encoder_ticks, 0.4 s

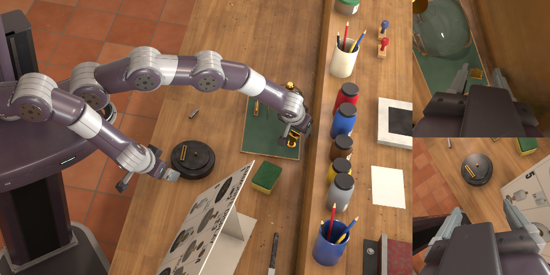R joints -55 30 35 73 56 36 -105, 260 294 173, -24 52 -82, 91 42 0, 94. L joints 62 66 14 45 -35 40 75, 279 779 96, -18 46 -87, 93 38 1, 54. Torso joints 799. Base. Camera 1219 -241 1604, -53 38 -76, 52 85 6
1420,2387,2448,2881,2689,2462,856,94,2754,2798,2212,2556,1646,2507,2897,54,799,0,0,2048

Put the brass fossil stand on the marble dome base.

1419,2388,2447,2881,2688,2462,857,94,2756,2797,2237,2566,1622,2482,2931,54,799,0,0,2048
